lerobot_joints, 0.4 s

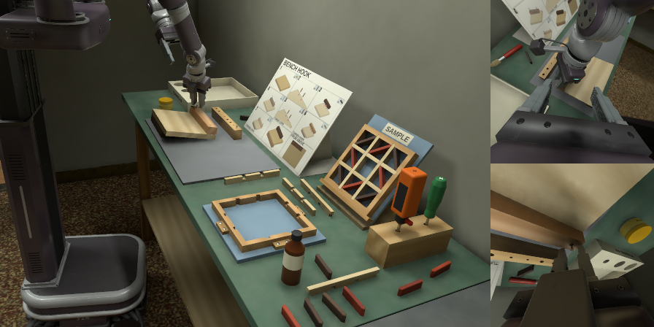R joints -34 69 34 51 -117 -17 -81, 448 142 79, 9 38 -92, -83 54 14, 23. L joints 24 4 83 82 -93 -41 -162, 382 171 238, 37 -55 -75, -83 -56 0, 75. Torso joints 908. Base. Camera 323 -1449 637, 18 87 -45, 98 -17 6
{"right_j1.pos": -33.9, "right_j2.pos": 69.3, "right_j3.pos": 34.5, "right_j4.pos": 51.0, "right_j5.pos": -117.1, "right_j6.pos": -17.0, "right_j7.pos": -81.4, "right_grip.pos": 25, "left_j1.pos": 23.5, "left_j2.pos": 4.0, "left_j3.pos": 82.5, "left_j4.pos": 81.9, "left_j5.pos": -92.9, "left_j6.pos": -40.7, "left_j7.pos": -162.4, "left_grip.pos": 80, "t1.pos": 907.8, "forward.pos": 0.0, "left.pos": 0.0, "turn_left.pos": 0.0}

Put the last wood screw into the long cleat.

{"right_j1.pos": -31.0, "right_j2.pos": 64.7, "right_j3.pos": 36.1, "right_j4.pos": 53.2, "right_j5.pos": -117.8, "right_j6.pos": -17.9, "right_j7.pos": -83.9, "right_grip.pos": 25, "left_j1.pos": 23.4, "left_j2.pos": 4.0, "left_j3.pos": 82.5, "left_j4.pos": 81.9, "left_j5.pos": -92.8, "left_j6.pos": -40.6, "left_j7.pos": -162.4, "left_grip.pos": 80, "t1.pos": 907.8, "forward.pos": 0.0, "left.pos": 0.1, "turn_left.pos": 0.0}
